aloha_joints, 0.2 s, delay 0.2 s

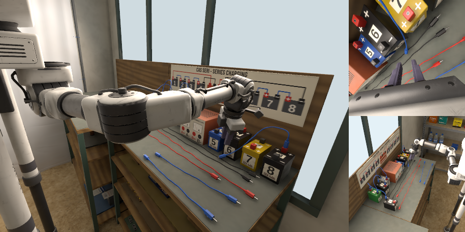R joints 78 93 -85 80 104 -82 34, 755 -316 120, 21 21 -95, -50 -82 -29, 25. Torso joints 658. Base. Camera 236 -636 410, 59 74 -33, 79 -61 4
[1.362, 1.625, -1.491, 1.402, 1.819, -1.438, 0.593, 0.23, 0.658, 0.000, 0.000, 0.000]

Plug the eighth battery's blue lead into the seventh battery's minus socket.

[1.378, 1.466, -1.424, 1.259, 1.916, -1.431, 0.356, 0.23, 0.658, 0.000, 0.000, 0.000]
